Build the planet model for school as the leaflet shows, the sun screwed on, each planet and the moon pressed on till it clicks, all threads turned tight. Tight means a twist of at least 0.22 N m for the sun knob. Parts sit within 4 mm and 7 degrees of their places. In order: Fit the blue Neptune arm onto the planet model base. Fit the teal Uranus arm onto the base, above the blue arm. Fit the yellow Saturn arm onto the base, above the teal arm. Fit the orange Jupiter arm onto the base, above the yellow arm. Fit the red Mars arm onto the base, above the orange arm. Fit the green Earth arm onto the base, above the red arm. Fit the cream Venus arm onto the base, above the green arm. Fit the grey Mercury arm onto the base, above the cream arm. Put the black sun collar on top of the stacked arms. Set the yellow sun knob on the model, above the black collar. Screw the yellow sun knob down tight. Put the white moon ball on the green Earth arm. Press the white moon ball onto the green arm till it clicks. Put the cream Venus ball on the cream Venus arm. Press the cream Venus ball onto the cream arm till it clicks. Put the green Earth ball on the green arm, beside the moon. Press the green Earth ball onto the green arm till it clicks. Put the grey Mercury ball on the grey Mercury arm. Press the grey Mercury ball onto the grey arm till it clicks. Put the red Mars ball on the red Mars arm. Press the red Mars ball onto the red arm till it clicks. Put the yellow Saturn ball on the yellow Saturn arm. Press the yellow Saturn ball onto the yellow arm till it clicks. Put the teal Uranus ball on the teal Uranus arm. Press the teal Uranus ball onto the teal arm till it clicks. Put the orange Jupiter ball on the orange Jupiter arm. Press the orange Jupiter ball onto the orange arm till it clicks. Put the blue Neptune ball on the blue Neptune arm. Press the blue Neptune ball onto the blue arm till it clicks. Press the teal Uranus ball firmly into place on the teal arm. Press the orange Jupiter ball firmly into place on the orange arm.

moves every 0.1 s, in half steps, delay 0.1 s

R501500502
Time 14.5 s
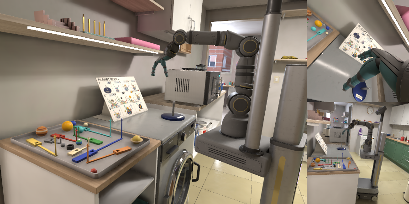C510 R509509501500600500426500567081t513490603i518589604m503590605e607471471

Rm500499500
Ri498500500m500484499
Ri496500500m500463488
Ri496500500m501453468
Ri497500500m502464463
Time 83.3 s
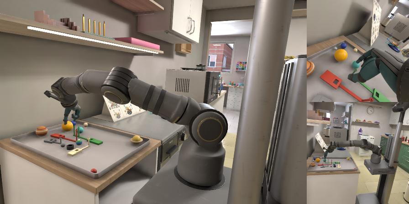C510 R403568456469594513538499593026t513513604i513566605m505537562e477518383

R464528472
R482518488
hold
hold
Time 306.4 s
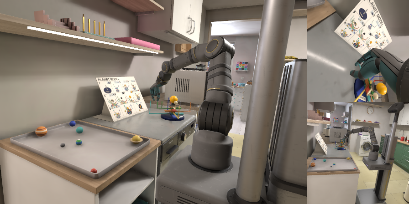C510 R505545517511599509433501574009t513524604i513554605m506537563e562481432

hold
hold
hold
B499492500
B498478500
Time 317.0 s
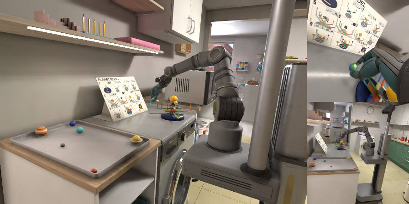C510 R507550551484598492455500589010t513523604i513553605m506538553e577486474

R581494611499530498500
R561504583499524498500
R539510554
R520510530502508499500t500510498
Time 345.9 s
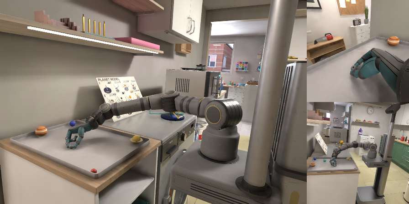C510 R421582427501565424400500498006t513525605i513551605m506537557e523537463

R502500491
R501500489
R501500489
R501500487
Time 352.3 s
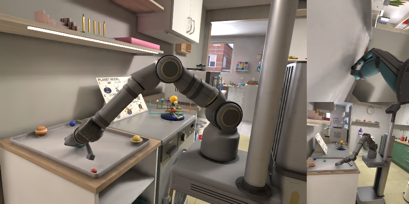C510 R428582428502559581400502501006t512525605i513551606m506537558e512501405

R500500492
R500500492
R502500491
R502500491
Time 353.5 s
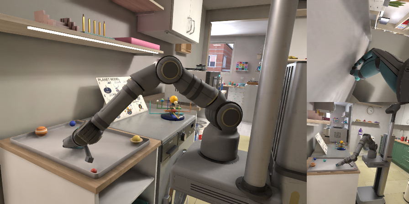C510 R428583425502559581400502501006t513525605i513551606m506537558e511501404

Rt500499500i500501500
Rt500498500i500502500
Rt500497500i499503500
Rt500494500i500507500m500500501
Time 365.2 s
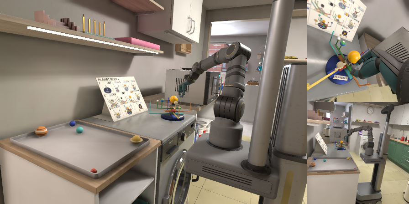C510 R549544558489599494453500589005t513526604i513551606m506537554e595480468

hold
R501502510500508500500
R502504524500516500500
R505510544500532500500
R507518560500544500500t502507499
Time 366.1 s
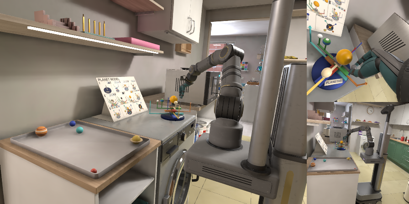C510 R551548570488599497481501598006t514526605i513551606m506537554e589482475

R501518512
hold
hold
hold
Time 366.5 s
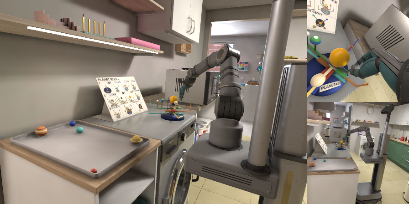C510 R551551572487599498487500599006t514526605i513551606m506537554e588483476

hold
hold
Rt499507498
hold
hold
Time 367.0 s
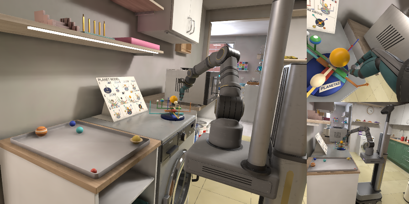C510 R551551572488599498487500599006t514526605i513551606m506537554e588483476

R500502500
R500504500499500498500
R502508499
R500510500
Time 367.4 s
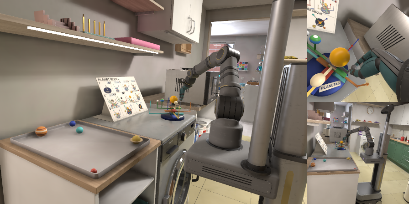C510 R551552572488599498487500599006t513526605i513551606m506537554e587483476

R500512500
R500514500
R500514500
R500512500
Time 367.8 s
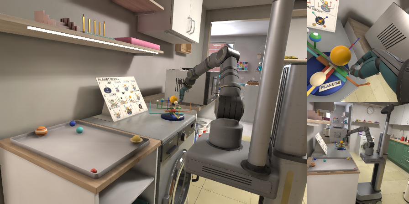C510 R552554572488599498487500599006t513526605i513551606m506537554e587484477

R500510500
hold
hold
hold
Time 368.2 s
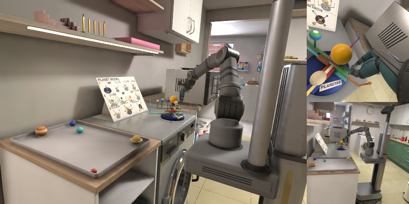C510 R552555572488599498487500599006t513526605i513551606m506537554e587484477

Rt501505498i501495498
Rt500502500i500498500
Rt500499500i500501500
Rt500499500i500501500
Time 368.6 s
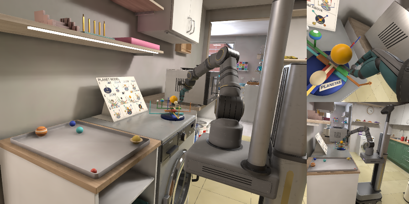C510 R552555572488599498487500599007t514525605i513552606m506537554e587484477

R498500501t500498500i500502500
Rt500497500i500502500
Rt500495500i500505500m500500501
Rt500497500m500500502
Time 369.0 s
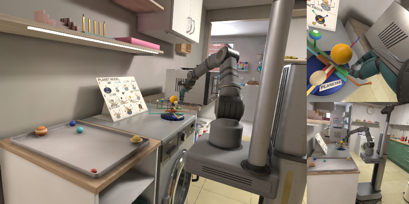C510 R552555572488599498487500599011t513522605i513554606m506537554e587484477

Rm500500506
Rm500499506
R498498501t500501500m499500505
R498492501
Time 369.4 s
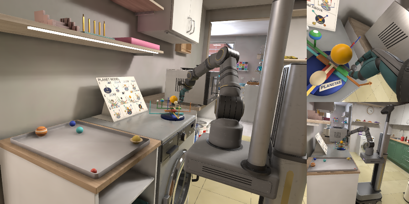C510 R552555572488599498487500599014t513520605i513558606m506536561e587484477

R498484501t499504500i500496500m500501502
R498478501t499506500i500493500m500500501
R498478501t499506500m500500501
R498484501t500506500i500493500
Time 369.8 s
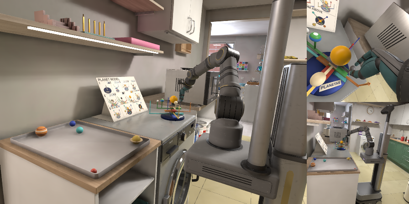C510 R551553572488599498487500599006t513526605i513552606m505537562e587483477

Rt500506500i501493500
Rt500506500i501493500
Rt500506500i501493499
R498502501t500506500
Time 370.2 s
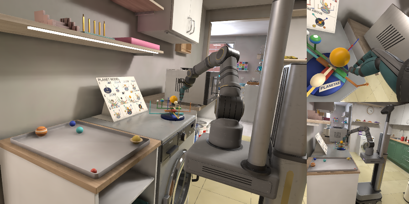C510 R551551572488599498487500599000t513532605i514545606m505537562e587483476

R498506501t500505498i501494498
R498510501t501509497i502490497m500500498
R500514500t501512495i502488495m500500497
R500518500t502515494i503485494
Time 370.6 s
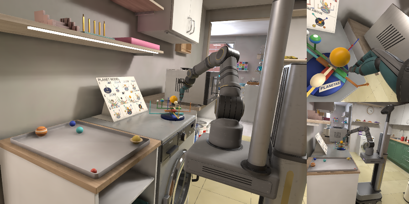C510 R551552572488599499487500599000t513534605i515542605m505537561e587483476

R498520501t501511496i501488495m500500497
R498522501t501508498i502491497m500500497
R498522501
R496522499
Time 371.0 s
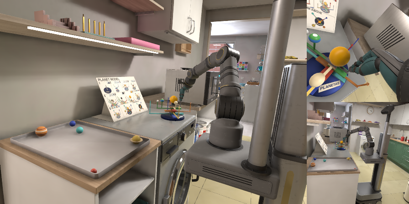C510 R551552572488599499487499599000t512533605i517541605m505537557e587483477

R500522500
Rt502509497
hold
hold
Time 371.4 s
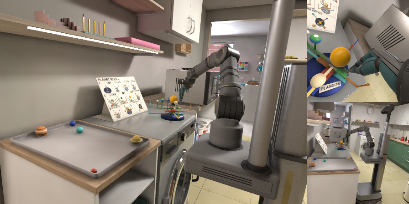C510 R551552572488599499487499599000t511534605i516541605m505537557e587483477

R500510500t502507498i500494498m500500501
R500500500t502502499i499500500m500500503
R501488502t502495499i499509501m500500505
R501478502t501493500i498511501
R500470500t501493500i498511500m500500503
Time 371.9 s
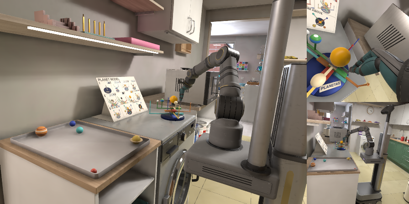C510 R551552572488599498487500599000t512532604i515544606m505536561e587483476

R498464499t500496500i498508499
R496454493500498500500i499504498
R490444484501496502500t500501500i500500499
R477444459499492504500t500499500i500501500
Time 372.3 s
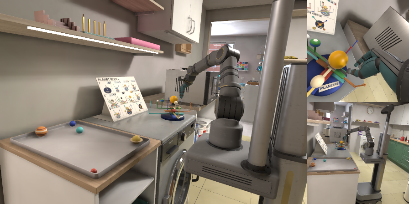C510 R551546572488599498486500599005t513527604i513552605m505537563e587482474

R462456435499486504500
R440476429498478507500e503478456
R419496434496472509500
R400512443496468509500
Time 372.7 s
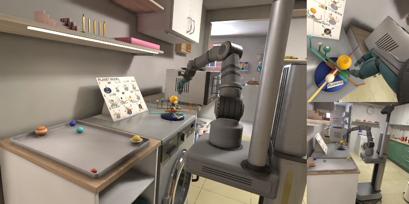C510 R545539563486599497478500598006t513526604i513552605m505537563e587478467

R388520445496466509500t500499500i500501500
R379522439495466512500
R373522432495466512500t500499500
R366522422495466512500
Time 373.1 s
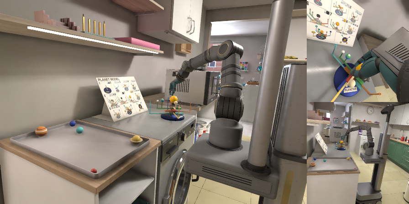C510 R527542553481598492461500592007t512525604i513553605m505537563e586478468

R361522410494466510500t500499500i499501500
R352522394494466510500
R349522380492466510500i499502500
R344522363492466510500i500501500e463504508
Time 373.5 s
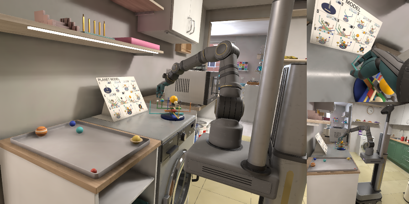C510 R505545539478596485445500583008t512524604i513554605m505537563e581479469

R344520347492466508500t500499500i500501500e456504505
R347520327492466508500i500501500
R353520309492466508500
R363520292492466508500i500501500
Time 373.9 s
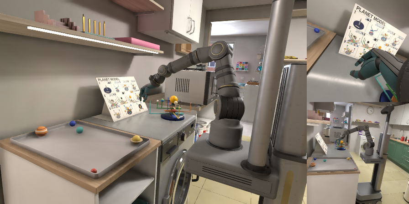C510 R480549514478595477430501572010t512523604i513555605m505537563e573479469

R376520278492466508500t500499500i500501500
R392520270492466508500i500501500
R406520266490466509500i500501500
R424520266489466507500i500501500
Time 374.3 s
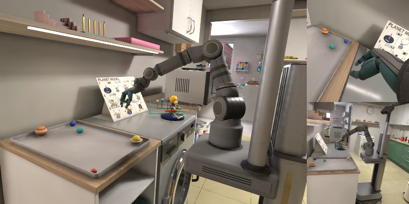C510 R460552479479593469418500557011t512523604i513556605m505537563e563479464

R439520268489466507500t501499500i500501500
R460520275489466505500
R476520283489466505500i500501500
R492518297489466505500t500499500
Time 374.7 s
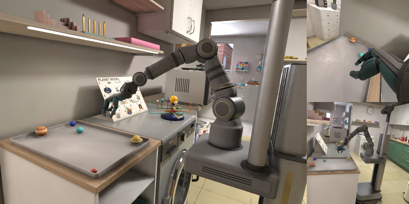C510 R451555442482590460409501541012t513522604i513556605m505537563e554480456

R506518308489466505500i500501500
R520520323488466503500
R528522338488466503500t500499500i500501500
R531530359490468503500
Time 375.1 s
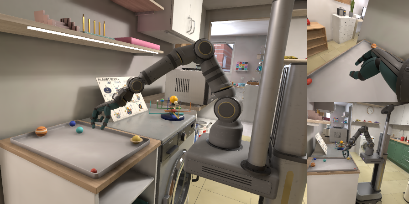C510 R452558411489587452403501524013t513521604i513557605m505537563e548481450

R531538380490472503500
R524550411492478502500
R519554439494484500500
R510550468
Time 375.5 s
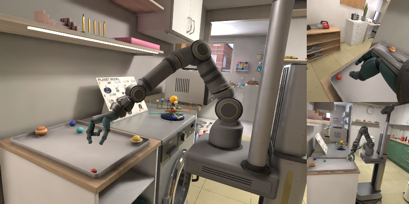C510 R457565393495585447400500509014t513521604i513558605m505537563e543484447

R507540486
R501526498
hold
hold
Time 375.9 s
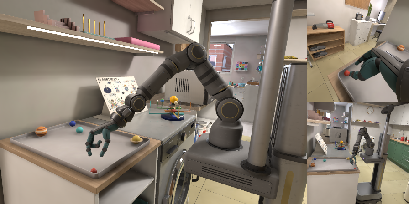C510 R458571389497584446400501506014t513521604i513558605m505537563e540486446

hold
R501500502
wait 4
R503498503
hold
hold
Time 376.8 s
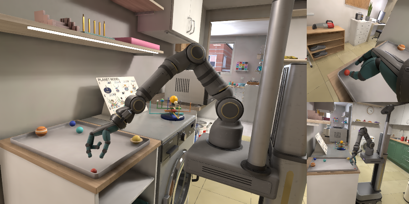C510 R458572390497584446400501506014t513521604i513558605m505537563e540486446

hold
hold
R500504500
R501510498501500502500
R500520492
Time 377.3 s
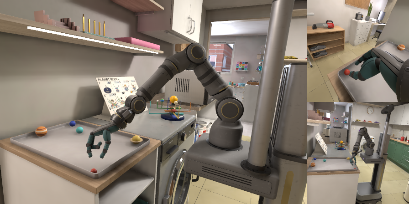C510 R458572390497584446400500506014t513521604i513558605m505537563e540486446

R501530487
R500536485
R500540484
R500536484502500501500
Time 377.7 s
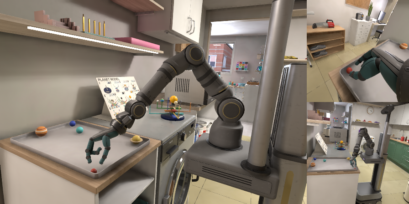C510 R458577387497584446400500506014t513521604i513558605m505537563e538488442

R500530484t500503500i500498500
R501520487t500505500i500496500
R500514494500500500500
Rt500504500i500496500
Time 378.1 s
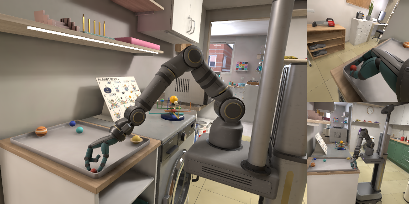C510 R458582385496585447400499506009t513524604i513555605m505536563e536490438

R500504500t500504500i500496500
Rt500501499i500498499
Rt500505498i500495498m500500498
Rt500506498i500494498m500500497
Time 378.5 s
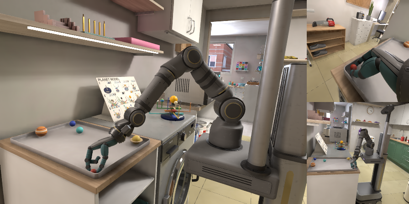C510 R458582384497585447400500506007t513525604i513553605m505537562e535490438

hold
Ri501495499m500500497
Rm500500497
hold
Rm500500497
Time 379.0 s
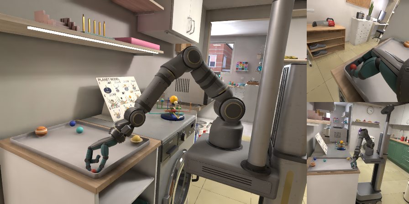C510 R458582384497585447400500506006t513526604i513552605m505537557e535490438

R501498504
R502498508e503498497
R501498510t500506499m500501498
R501500512
R501500512t500504499i500496499
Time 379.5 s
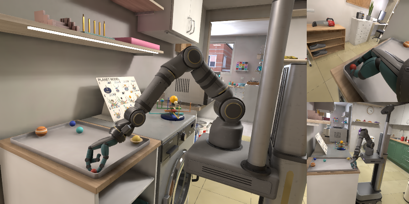C510 R458582385497585447400500506005t513527604i513552605m505537555e536490438

R501500512t500501500i500499500m500500501
R501498510m500499502
hold
Rt500499500m500500502
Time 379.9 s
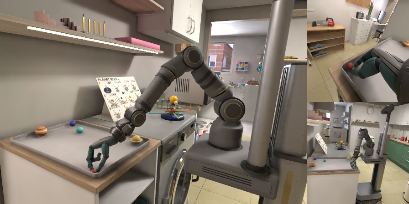C510 R458582387497585447400500506001t513530604i514549604m505537555e536490439

Rt500496501i499504501m500500502
Rt500492501i499507501
Rt500492501i499508501m500498504
hold
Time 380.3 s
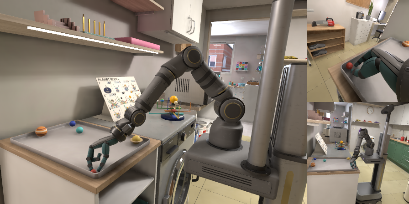C510 R458582387497585447400500506008t513525604i513554605m505537558e536490440

Rt500497500m500499503
hold
Rm500501501
hold
R501498498m500501501
R501498496
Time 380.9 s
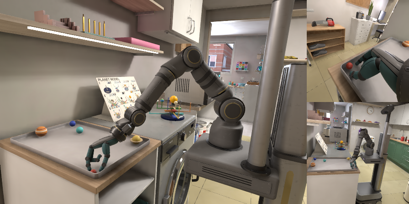C510 R458582387497585447400500506014t513521604i512558606m506536561e536490439

hold
hold
hold
hold
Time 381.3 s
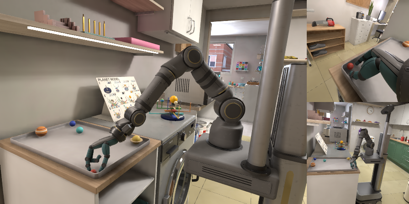C510 R458582386497585447400500506014t513521604i512558606m506536562e536490439

Rt500505500i500494500
hold
Rt500505500i501493500
Rt500505500i501493500
Rt500504500i501493500
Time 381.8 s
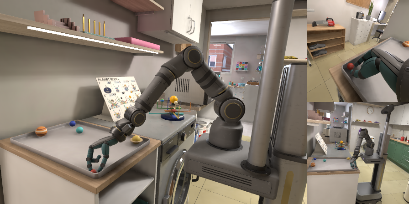C510 R458582386497585447400500506005t513526605i513551606m506536562e536490439

Rt500504500i501493500
Rt500505500i501493499
Rt500505500
Rt500505500
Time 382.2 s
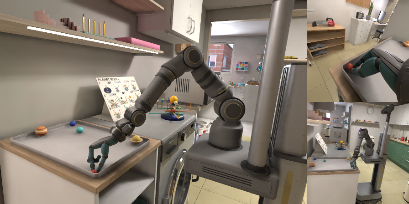C510 R458582386497585447400500506000t513531605i514543605m506536562e536490439

Rt500505500
Rt500503499i500497499
Rt500505498i500495498m500500498
Ri501494498
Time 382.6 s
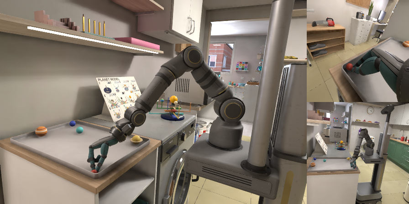C510 R458582386497585447400500506000t513533605i514543605m506536562e536490439

Rm500500497
hold
Rm500500498
Rm500500498
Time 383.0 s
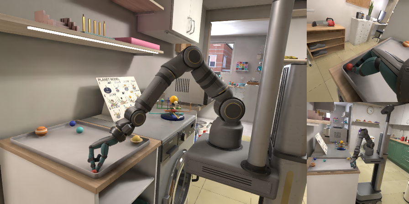C510 R458582386497585447400500506000t512533604i514542605m506536559e536490439

hold
hold
R499494504
R500488508
R500476508t501500499i500501500m500500501
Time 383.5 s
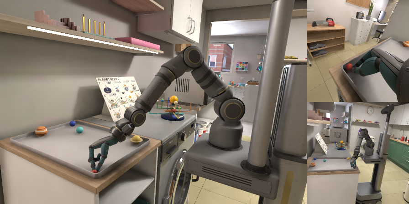C510 R458582386497585447400500506000t512533604i514542605m506536557e536490439

R502468506502502499500t501491500i499511501m500500503
R502470499510506499500t500486500i498517500m500500505
R501476496518514497500t500486500i499516500
R499480490524518498500
